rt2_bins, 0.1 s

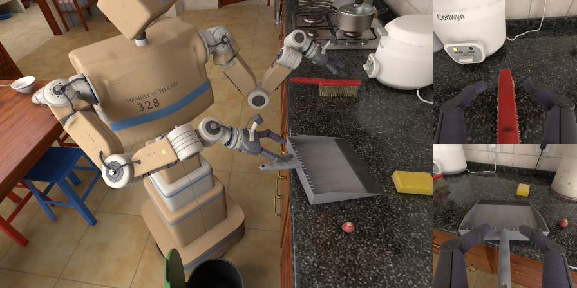R 495 181 1001, 46 78 -42, 87 -50 0, 46, tips 0 -31 146, 0 31 147. L 324 679 990, 61 59 -53, 70 -72 0, 57, tips 0 37 146, 0 -37 146. Camera 852 -250 1557, -63 36 -69, 57 81 -10

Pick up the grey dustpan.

0 129 129 125 128 128 128 161 128 128 128 128 128 128 128 128 128 128 128 128 139 128 128 128 128 128 128
